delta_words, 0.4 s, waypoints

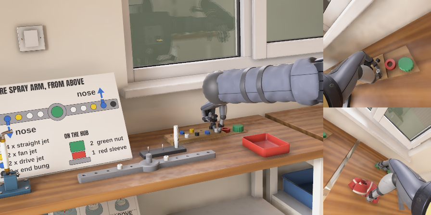R 660 263 1505, 0 100 0, -18 0 98, 96, tips 15 -12 123, 21 106 124, 4 106 125, -13 107 122, -28 104 102. L 175 485 1582, 0 100 0, 57 0 -82, 2, tips 15 -35 124, 16 -60 125, 7 -43 72, -10 -40 64, -21 -39 57. Base. Camera 1314, -1 24 97, 100 6 0

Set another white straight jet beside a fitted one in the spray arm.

R right 0 L left 6 up 40 near 3 tipaway 0 close 2t501489496i502510496m500500495r500500495l501499497 B500500500
